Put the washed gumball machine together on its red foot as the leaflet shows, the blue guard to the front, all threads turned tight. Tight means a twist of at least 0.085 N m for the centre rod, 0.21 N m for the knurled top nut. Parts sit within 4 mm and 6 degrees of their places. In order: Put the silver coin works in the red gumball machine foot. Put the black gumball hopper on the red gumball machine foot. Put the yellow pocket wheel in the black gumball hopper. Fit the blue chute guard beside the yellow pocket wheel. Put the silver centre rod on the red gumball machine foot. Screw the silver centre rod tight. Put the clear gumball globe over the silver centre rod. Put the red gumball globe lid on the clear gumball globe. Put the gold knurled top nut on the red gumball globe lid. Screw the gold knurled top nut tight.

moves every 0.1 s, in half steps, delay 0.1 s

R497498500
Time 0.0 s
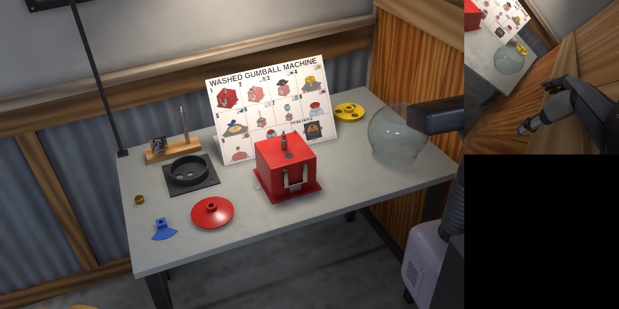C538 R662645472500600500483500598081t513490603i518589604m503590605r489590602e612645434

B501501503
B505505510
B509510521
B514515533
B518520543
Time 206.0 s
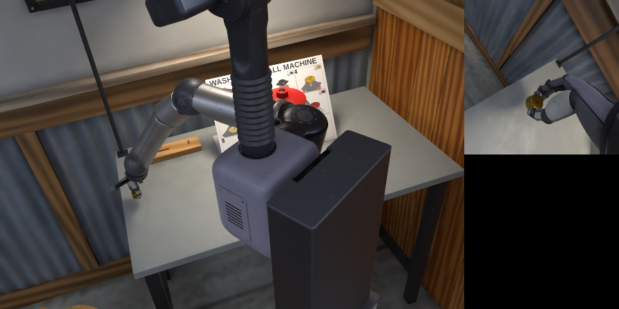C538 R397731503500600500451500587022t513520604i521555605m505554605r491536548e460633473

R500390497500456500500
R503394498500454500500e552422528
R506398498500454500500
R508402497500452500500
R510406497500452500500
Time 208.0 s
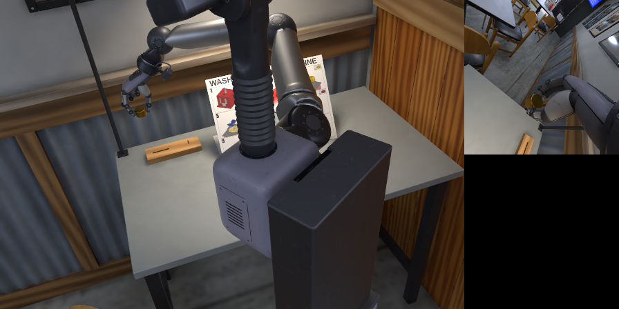C538 R420654499500600500403500476022t514520604i521556605m505553605r491536547e515611500

R516476495
hold
R500496497
hold
hold
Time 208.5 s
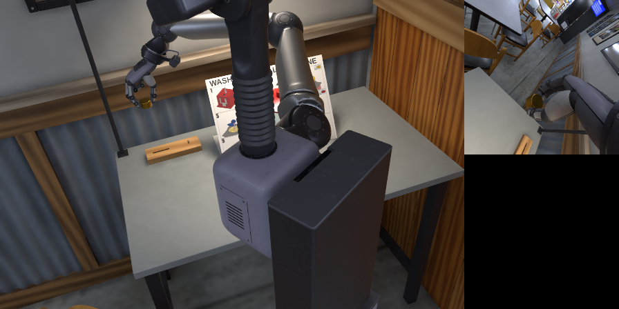C538 R424649499501600499404500470022t513520604i520555605m505553605r491536547e518610500

hold
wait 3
B498497500
R499498496 B494490500
B488479500
B482468500
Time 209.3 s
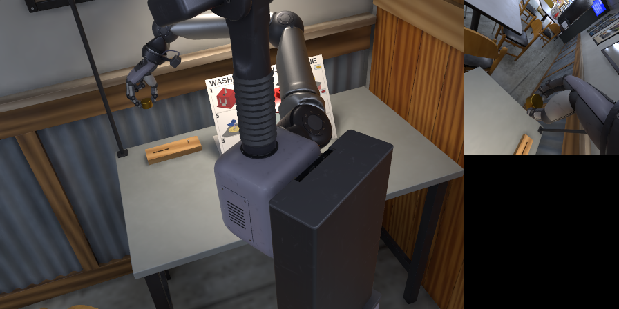C538 R425649499501600499404501470022t513520604i520555605m505553605r491536547e520610501

B476458500
B471450500
B467445501
B466442501
B465441500
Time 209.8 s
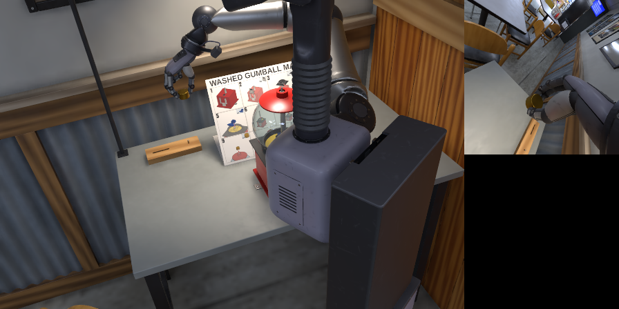C538 R452649507501600499404500470022t513520604i520555605m505553605r491536547e544610508

B466442500
R499500498 B468446500
B472452501
B477460500
B483469500
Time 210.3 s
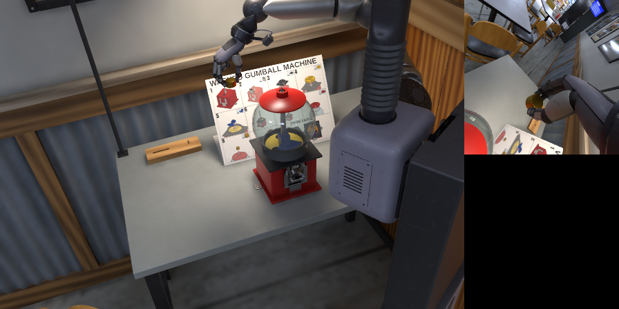C538 R483649516500600499405500470022t513520604i520555605m505553605r491536547e575610517

B489480500
hold
hold
hold
hold
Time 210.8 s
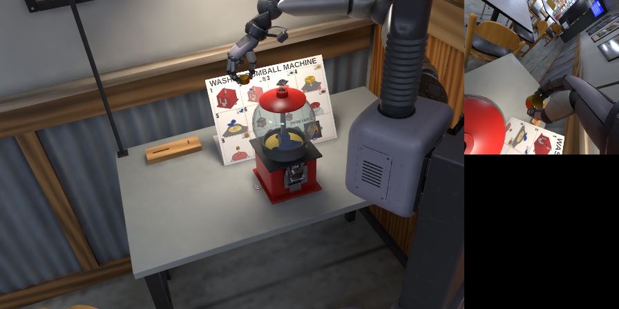C538 R490649519501600499405500470022t513520604i520555605m505553605r491536547e584610521

hold
hold
hold
hold
hold
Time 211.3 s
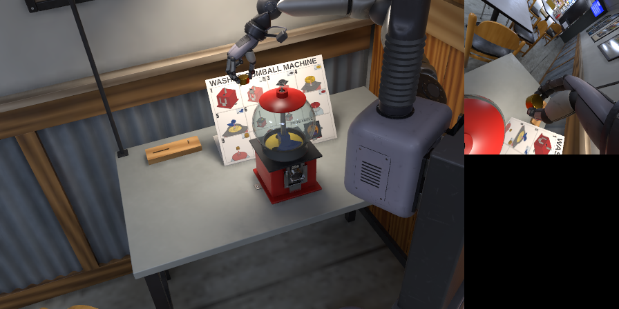C538 R490649519501600499405500470022t513520604i520555605m505553605r491536547e584610521

hold
hold
R509496495500492500500
R518496494500482500500
R528494493500472500500
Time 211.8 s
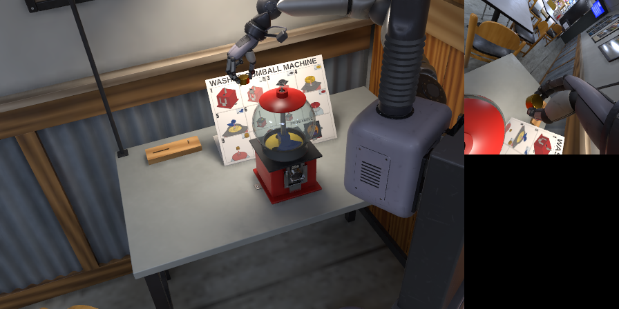C538 R490649519501600499405500468022t513520604i520555605m505553605r491536547e585611521

R532494493500464500500
R533494494500460500500
R532496493500456500500
R531496494500454500500
R531496494500452500500
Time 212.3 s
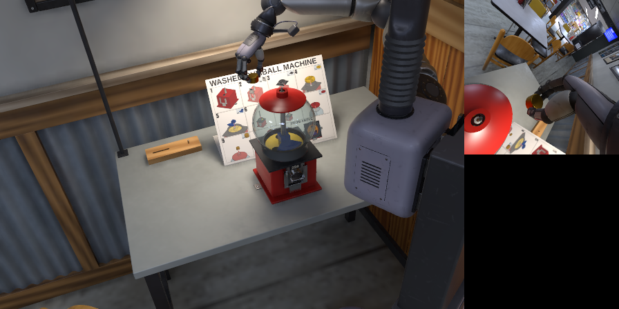C538 R497648518501600499417500444022t513520604i520555605m505553605r491536547e587614522

R528496493500452500500
R528496493500452500500
R525496493500452500500
R526496495500452500500
R526498495500454500500
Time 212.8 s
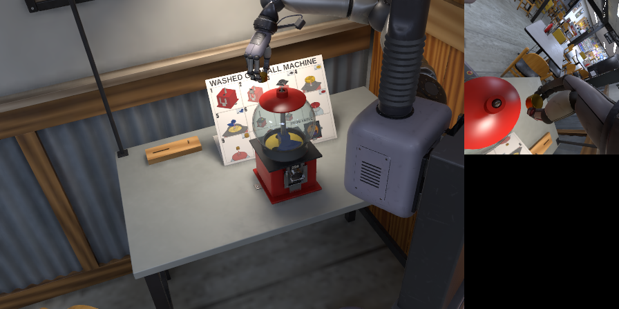C538 R503648517500600499442500419022t513520604i520555605m505553605r491536547e586616523

R528500493502454499500
R528500493502454499500
R528500493502452499500e487510503
R528500493500452500500
R528502493500454500500
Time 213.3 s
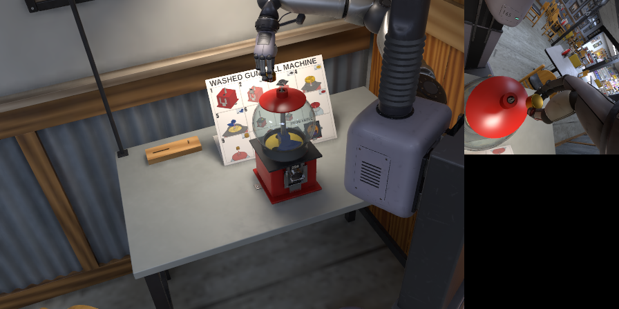C538 R509648517501600500472500404022t513520604i520555605m505553605r491536547e583617523

R529504492500454500500
R529508492500456500500
R528510493500458500500
R523514494500464500500
R516516495500470500500
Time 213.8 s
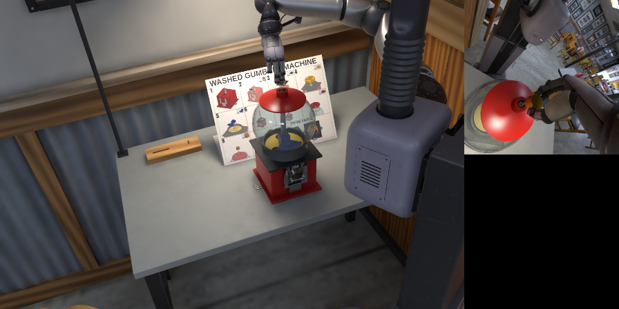C538 R515650516500600500505500400022t513520604i520555605m505553605r491536547e581619524

R512518496500478500500
R505512496502486499500
R502506496
hold
R500498497500500500500
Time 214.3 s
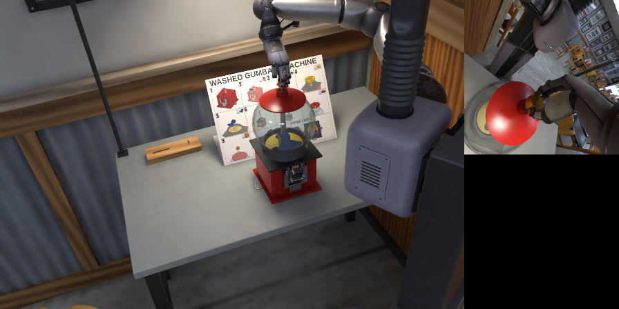C538 R517653516500600500517500402022t513520604i520555605m505553605r491536547e581620524

hold
hold
R499500498t500513497
R496504498
R495508497
R495510497
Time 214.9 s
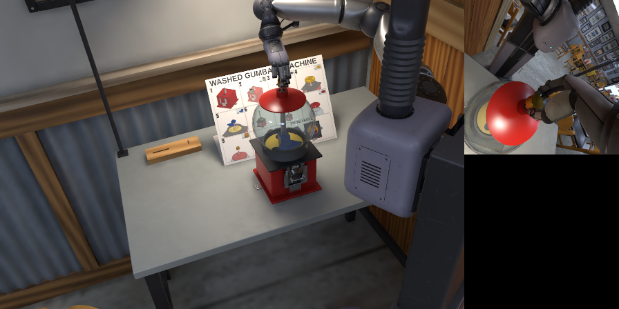C538 R517653516500600500517500402022t512520604i520555605m505554605r491536547e581620524

R498510497
R499510498498500501500
R500512497
R500512497
R500510497
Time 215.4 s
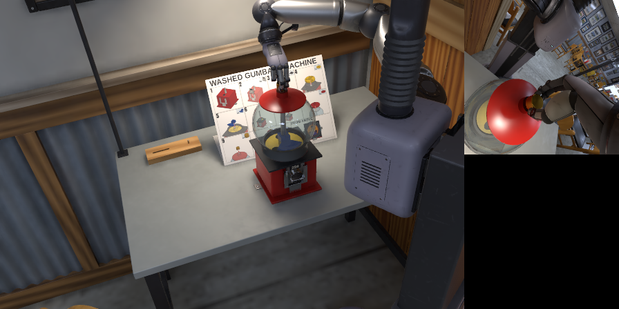C538 R516656516500600500517500402022t512520604i520555605m505554605r491536547e580621525

R500504497
R500498497
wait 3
Rt503513497
hold
Rt503514496
R500498497502508499500t503516496i499492498m500494498
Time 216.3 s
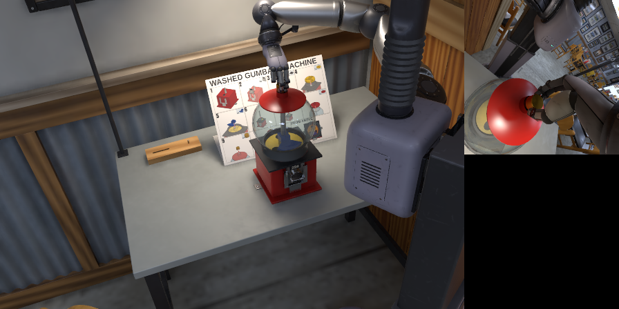C538 R516656516500600499517499402022t512519604i520555605m505553605r491536547e581621525

R500498497502520499500t503517496
R500498497500538500500
R502498499501554502500
R502498499501574502500
R500498500500590500500
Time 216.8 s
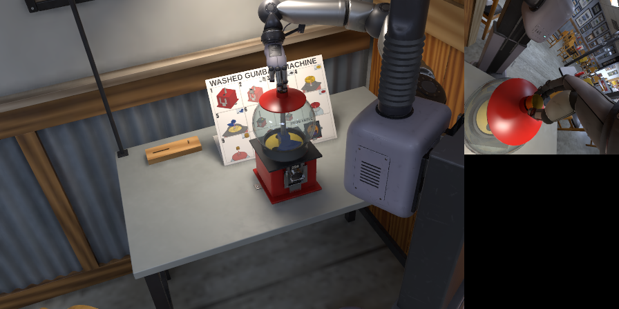C538 R516656516500600500495500400022t512520604i520555605m506554605r491536547e584621525

R500498500500604500500
R502498499500612500500
R503498500500616500500e591514487
R503498500500618500500
R503498500500618500500
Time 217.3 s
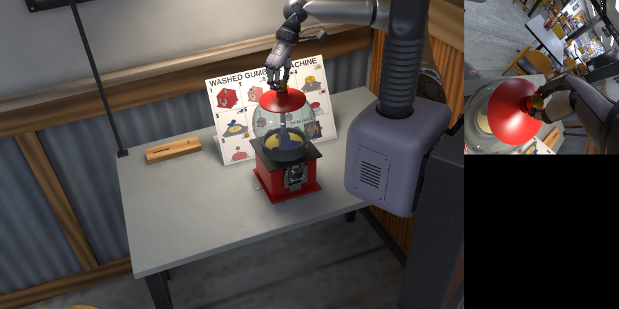C538 R516656516500600500427500431022t511520604i520555606m506554605r491536547e601622524

R504498499500618500500t505515496i499491497
R503498498501618502500
R505498496501618502500e527492486
R505498496501618502500
R503498495500618500500
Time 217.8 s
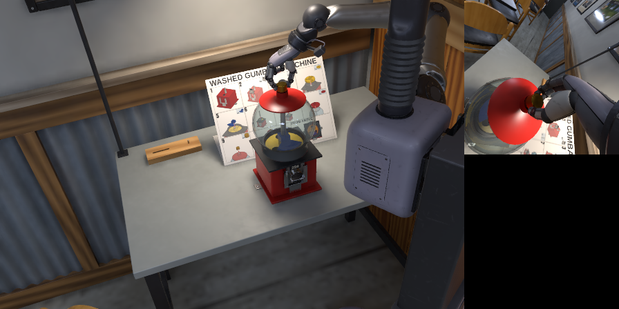C538 R516656517500600500400500509022t512521604i521556605m506555606r491536547e613622520

R503498495500618500500i498489497m499492497
R503498495500618500500
R503498495502618499500e429426487
R502498493502620499500
R502498493502620499500
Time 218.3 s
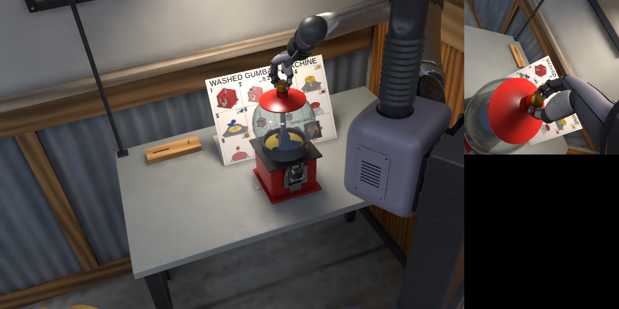C538 R517657517500600499441501581021t513521604i521556605m505554605r491536547e607611518

R502498493502620499500e398434473
R502498493502618499500
R501498494502618499500
R499498493502618499500m500494498e403454457
R499498493500618497500t502514496m500495498e408446438
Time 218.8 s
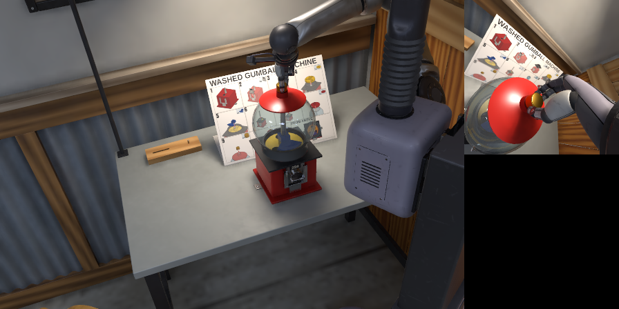C538 R518657516499600499523501597021t514521604i521556605m505552605r491536547e586598513

R499498493500616497500e411440419
R499498493502616499500e414444410
R498498494501602502500e425458417
R499498496501582502500e440474430
R500498497501552502500
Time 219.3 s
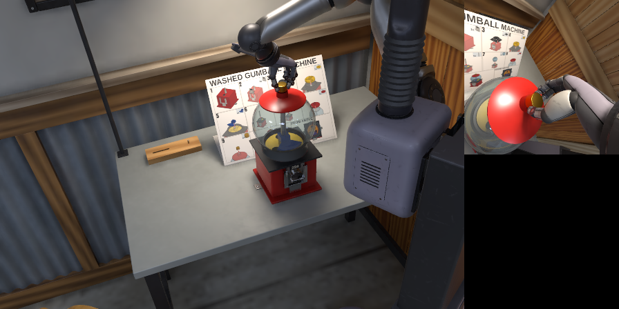C538 R517657515500600500587500550020t514521604i521556605m505552605r491536547e568587497

R500498497500526500500
hold
hold
hold
R499496498500498500500t501510498i498493498m500497499
R498496501500494500500t500502500i500498500m500499500
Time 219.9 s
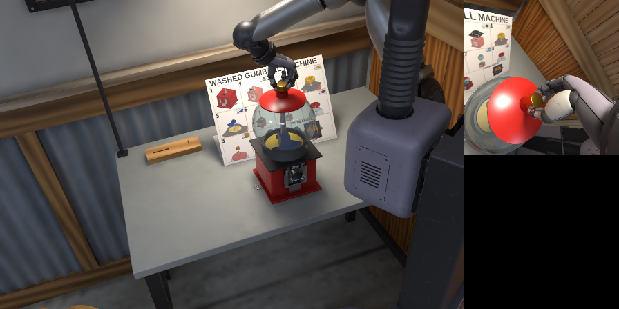C538 R517657515500600500594500534021t514521604i521556605m505552605r491536547e563586492

R497496502500486500500t500499500i500501500m500501500
R497496502500476500500t500498500i500502500m500502500
R496496501500460500500t500497500i500504500m500504500
R497496500500442500500t500496500i500505500m500506500r500500501
R499498498500412500500t500496500m500508500r500499504
